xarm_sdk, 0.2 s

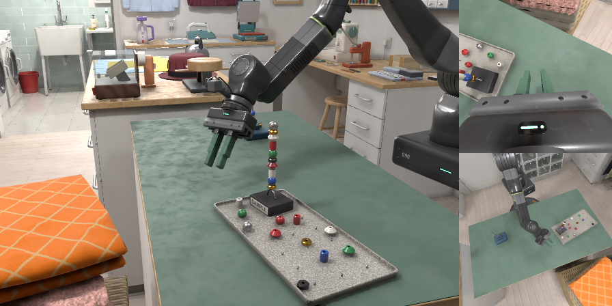R 753 -88 64, 54 31 -78, 43 -90 -6, 22. Base. Camera 1128 736 407, -42 -84 -34, -89 45 0
arm.set_servo_cartesian([752.9, -88.4, 64.5, -175.5, -38.7, 22.7])
arm.set_gripper_position(167)
base.move(0.0, 0.0, 0.0)

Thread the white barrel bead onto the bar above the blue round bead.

arm.set_servo_cartesian([757.9, -62.7, 64.4, -176.1, -39.6, 32.1])
base.move(-0.1, -0.1, 0.0)
